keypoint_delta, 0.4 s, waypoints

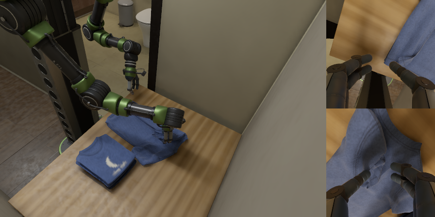R 86 856 609, 0 100 0, 21 0 -98, 38, tips 0 -28 146, 12 27 147, -12 27 147. L -97 820 898, 13 99 -8, -23 -5 -97, 32, tips 0 25 145, 12 -24 147, -12 -24 146. Base. Camera 903, 7 73 68, 100 -9 0

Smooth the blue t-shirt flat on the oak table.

R500514501499500495502501505t500500500i500500500m500500500 L500500500501500505499500496t500500500i500500500m500500500 B500500500
